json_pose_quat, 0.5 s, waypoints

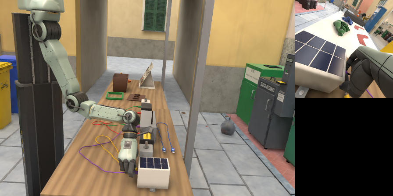R 694 145 34, 13 6 -99, 62 -78 3, 0, tips 19 43 127, 25 68 130, 8 55 76, -14 51 68. Base. Camera 1423 -450 697, -71 64 -29, 65 76 7
{"arm": {"position": [0.694, 0.145, 0.034], "rotation": [0.007, -0.941, -0.331, -0.072], "gripper": 0.000, "thumb": [0.019, 0.043, 0.127], "index": [0.025, 0.068, 0.130], "middle": [0.008, 0.055, 0.076], "ring": [-0.014, 0.051, 0.068]}, "base": [0.000, 0.000, 0.000]}

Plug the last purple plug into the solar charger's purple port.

{"arm": {"position": [0.686, 0.141, 0.050], "rotation": [0.008, -0.940, -0.332, -0.073], "gripper": 0.002, "thumb": [0.019, 0.042, 0.127], "index": [0.025, 0.069, 0.131]}, "base": [0.000, 0.000, 0.002]}
